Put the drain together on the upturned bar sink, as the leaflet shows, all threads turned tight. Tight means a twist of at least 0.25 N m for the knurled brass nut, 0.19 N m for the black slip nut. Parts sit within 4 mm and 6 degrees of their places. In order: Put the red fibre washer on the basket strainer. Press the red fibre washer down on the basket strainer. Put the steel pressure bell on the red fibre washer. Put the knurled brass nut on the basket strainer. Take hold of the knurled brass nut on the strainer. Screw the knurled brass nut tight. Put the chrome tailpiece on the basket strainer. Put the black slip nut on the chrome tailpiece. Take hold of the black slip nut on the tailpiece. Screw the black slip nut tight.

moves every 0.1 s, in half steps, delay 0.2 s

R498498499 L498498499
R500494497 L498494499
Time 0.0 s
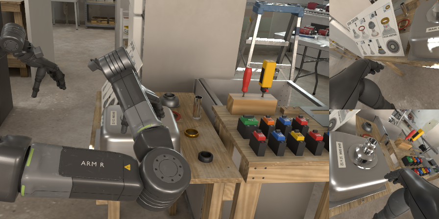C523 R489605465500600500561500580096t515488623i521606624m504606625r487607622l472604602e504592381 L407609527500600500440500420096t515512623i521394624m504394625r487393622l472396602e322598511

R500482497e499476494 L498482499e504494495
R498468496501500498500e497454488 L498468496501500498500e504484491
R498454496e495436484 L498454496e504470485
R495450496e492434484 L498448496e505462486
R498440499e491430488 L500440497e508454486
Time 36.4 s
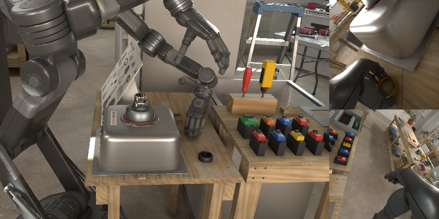C523 R527556455500600500595500469096t515488623i521606624m504606625r487607622l472604602e443531416 L538650544500600500538500593051t515487624i521422626m504421625r488428622l473426609e493580610

L494398495500462500500
L488378493500444500500t500488499i500507499
L481374488500436500500
L473374482500428500500t500487498m501506499
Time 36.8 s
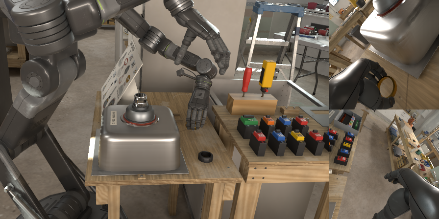C523 R527556455499600500595501469096t515488623i521606624m504606625r487607622l472604602e443531416 L538639544500600500525500597051t515487624i521422625m504421625r488428622l473426609e493577619

L464376475500422500500
L453382466499418502500
L443388459499416502500
L432398451500414500500
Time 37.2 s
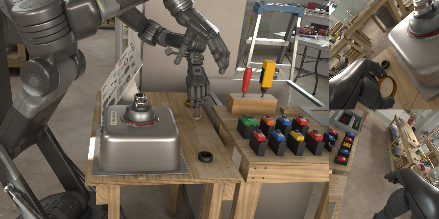C523 R527556455500600500595500469096t515488623i521606624m504606625r487607622l472604602e443531416 L534615541500600501480499598051t515487624i521422625m504421625r488428622l473426609e491573630

L424410447500414500500
L413422439500414500500
L412438438500418500500t501488499
L418458442500434500500
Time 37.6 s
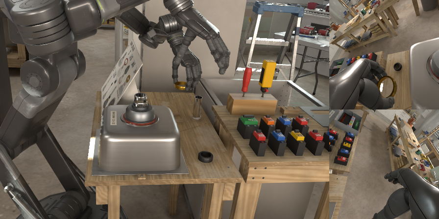C523 R527556455500600500595500469096t515488623i521606624m504606625r487607622l472604602e443531416 L522596532500600501431500572051t515487624i521422625m504421625r488428622l473426609e493575622

L435476453500454503500e546460404
L444488462500466503500e589382442
L453492469502466501500e604332449
L443504466503460502500e580326412
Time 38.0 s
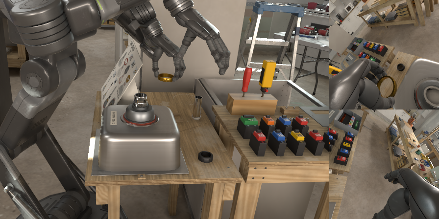C523 R527556455500600500595500469096t515488623i521606624m504606625r487607622l472604602e443531416 L507587521500600499406500535051t515487624i521422625m504421625r488428622l473426609e498578597

L427514454503452502500e544336367
L425528453502452501500e510382362
L444536465500460500500e487444395
L467534480500476500500e485488441
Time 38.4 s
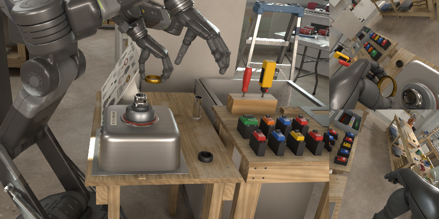C523 R527556455499600500595500469096t515488623i521606624m504606625r487607622l472604602e443530416 L496587513500600500401500510051t515487624i521422625m504421625r488428622l473426609e514547581

L486518495500488500500e493504477
L498504503e498502493
hold
hold
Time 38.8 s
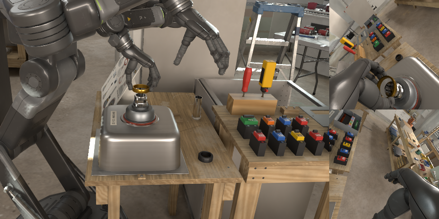C523 R527556454500600500595500469096t515488623i521606624m504606625r487607622l472604602e443531416 L488593507500600501400501491051t515487624i521422625m504421625r488428622l473426609e512540566

hold
hold
L497498500
hold
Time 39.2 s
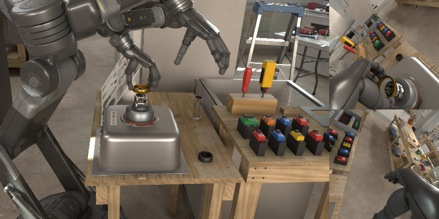C523 R527556455500600500595500469096t515488623i521606624m504606625r487607622l472604602e443531416 L489593508500600501400500491051t515487624i521422625m504421625r488428622l473426609e512540566

hold
hold
L498508503e502498501
L498520503e501494498
L498526503e501494498
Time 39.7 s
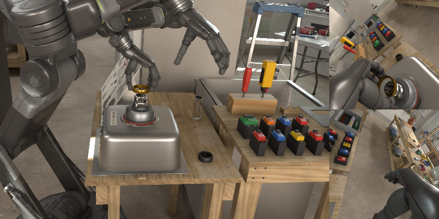C523 R527556455500600500595500469096t515488623i521606624m504606625r487607622l472604602e443531416 L489594507500600500400500491051t515487624i521422625m504421625r488428622l473426609e512540566

L498526503e501492496
L498524503e499492494
L499524502e499490492
L499520502e499488492
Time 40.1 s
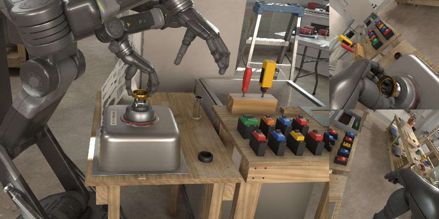C523 R527556455500600500595500469096t515488623i521606624m504606625r487607622l472604602e443530416 L488599508500600500400500491051t515487624i521422625m504421625r488428622l473426609e512539565

L499516502e499488492
L500512503
L499510504
L498506503r500502500
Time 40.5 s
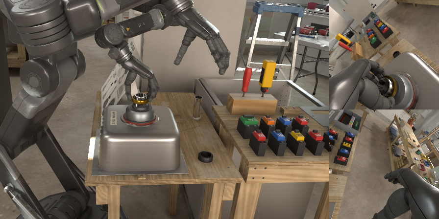C523 R527556455500600500595500469096t515488623i521606624m504606625r487607622l472604602e443531416 L488603507500600500400500491051t515487624i521422625m504421625r488428622l473426609e511537564

L498502503
hold
hold
L498502503499528502500t501486499i499507500m500507499r500500499
L495502504499560502500t501485498i499508499
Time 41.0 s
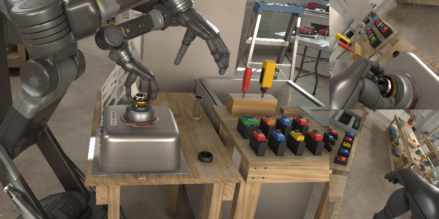C523 R527556455500600500595500469096t515488623i521606624m504606625r487607622l472604602e443530416 L488604507500600500400500491051t515487624i521422625m504421625r488428622l473426609e511538564

L495502504500594500500r500501500e525448557
L495502504500614500500t500485498r500501500
L494500505500624500500e524460604
L494500505500626500500e519466613
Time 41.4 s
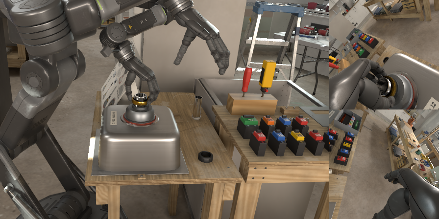C523 R527556455500600500595500469096t515488623i521606624m504606625r487607622l472604602e443531416 L488604507500600500405500533050t516487624i521422625m504421625r488428621l473426609e514533570

L495500506500626500500e510450596
L495500506499624502500e499424560
L495500506499616502500e491398516
L495500506497608500500t498485498e476376462
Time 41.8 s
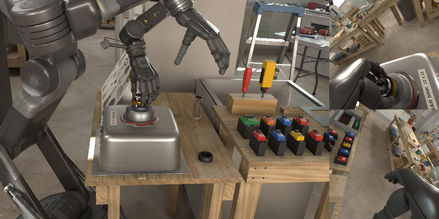C523 R527556455500600500595500469096t515488623i521606624m504606625r487607622l472604602e443531416 L487604508500600501459499591050t516487624i521422625m504422625r487429621l473426609e517523588

L496500505497596500500
L499500504499582502500
L500498503499568502500e459430416
L500498503498562499500e474470442
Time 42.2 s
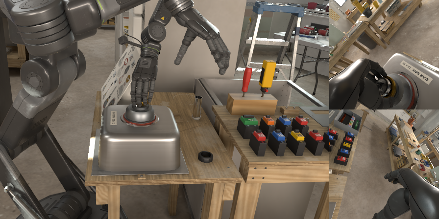C523 R527556455500600500595500469096t515488623i521606624m504606625r487607622l472604602e443531416 L487604508500600499526501597050t515487624i521423625m504422625r487429621l473426609e514502584

L499498504498570499500e488496460
L499500504500592500500e498522463
L500500503500612500500e507544465
L502500504500626500500e515568471
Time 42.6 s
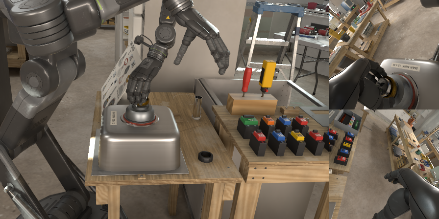C523 R527556455500600500595500469096t515488623i521606624m504606625r487607622l472604602e443531416 L487604509500600498565501576050t516488624i521423625m504422626r487429621l473426609e508493572

L502500504500628500500e516586469
L503500502498628499500e513596467
L502500501498628499500e505600461
L503500500498628499500e497598458
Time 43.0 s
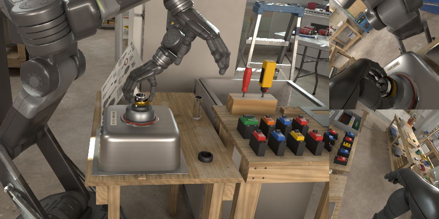C523 R527556455500600500595500469096t515488623i521606624m504606625r487607622l472604602e443530416 L488604510499600499600501505050t516488624i521423625m504422626r487429621l473426609e510503566

L503500500500622500500t498490499i500504500m500504499e488592456
L501500498498602499500t500498500i500501500m500501500e484564458
L500500497498572499500t500501500i500499500m500499500r500499500l500499500
L498500499498512499500t500501500i500499500m500499500r500498500l500498500
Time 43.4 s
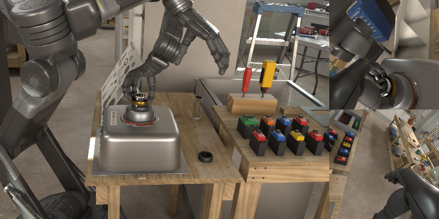C523 R527556455500600500595500469096t515488623i521606624m504606625r487607622l472604602e443531416 L489604510498600500572501431051t515488624i521423625m504422626r487429621l473426609e510521559

L496500502500454500500t499502500i500498500m500498500r500497500l500497500
L496500505500408500500t499503500i500498500m500498500r500497500l500497500
L495498504500384500500t500505500i500494500m500493500r500491500l501494500
L495498504500376500500i500494500m500494500r500488500l500491501
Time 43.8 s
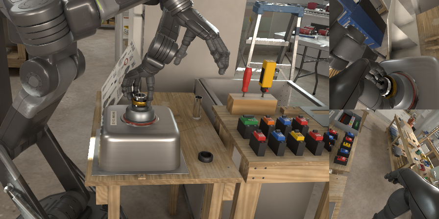C523 R527556455500600500595500469096t515488623i521606624m504606625r487607622l472604602e443530416 L488604509499600500572500431056t516490624i521420625m504419626r487426621l473423609e510525557

L493498502499374502500t500501500i500496500m500497500
L493498502499374502500l500497500e522476603
L494496501499372502500l500498499
L496496499500372500500t499499500
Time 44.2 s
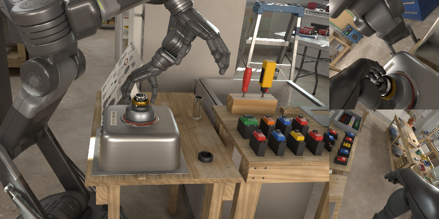C523 R527556455500600500595500469096t515488623i521606624m504606625r487607622l472604602e443530416 L488605509500600500600500504065t516494624i521414625m504414626r487415621l473414610e515526574

L494498498500378500500
L492496497497386500500l500499500
L491494496497396500500
L494494498496418502500e441374399
